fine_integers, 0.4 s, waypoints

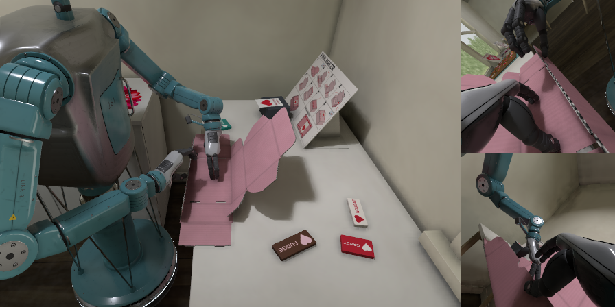R 334 -57 841, 46 57 -69, 44 53 73, 51, tips 12 16 124, 21 83 125, 4 82 125. L 414 26 766, 1 -1 -100, -10 100 -2, 87, tips 16 4 124, 21 -97 126, 3 -99 125. Base. Camera 418 -768 1446, 6 79 -61, 100 -6 2
33372,-5680,84131,8964,25107,10870,5093,1196,1628,12399,2065,8254,12502,410,8188,12486,41374,2635,76641,-1544,31255,-242,8656,1560,360,12412,2067,-9686,12597,333,-9906,12525,0,0,0

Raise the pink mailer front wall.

28600,-6094,82858,8698,23984,12334,5574,1385,1132,12394,2112,8205,12512,408,8128,12508,41079,2950,75627,-1386,31270,-42,8613,1430,341,12504,2079,-9774,12644,625,-9915,12623,15,52,-3
